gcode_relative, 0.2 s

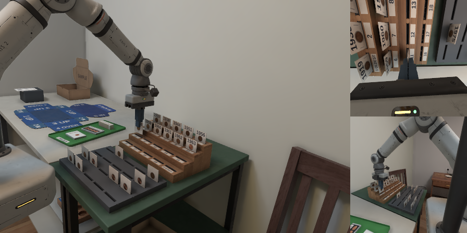R 133 576 927, 1 -1 -100, -15 -99 1, 0. Base. Camera 733 -134 1238, -50 82 -28, 84 54 8

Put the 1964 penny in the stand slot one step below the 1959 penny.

G91 G1 X-1.9 Y3.5 Z-3.0 A0.0 B0.3 C-3.8 S0.0
